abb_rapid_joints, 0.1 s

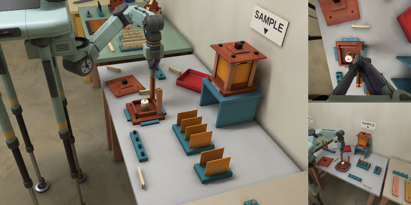R joints -39 113 65 118 -122 -99 4, 552 -166 184, 0 0 -100, 100 -1 0, 0. Torso joints 583. Base. Camera 204 -1265 859, 25 77 -59, 95 -30 2
MoveAbsJ [-39.4,112.5,65.5,117.8,-121.9,-99.4,4.3], vmax, fine, tool0;
g_MoveTo 0.0;
Set_torso [583.1];
Set_base [0.0,0.0,0.0];

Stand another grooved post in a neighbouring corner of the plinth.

MoveAbsJ [-39.5,112.6,65.2,117.7,-122.1,-99.8,4.4], vmax, fine, tool0;
Set_base [0.0,0.1,0.0];
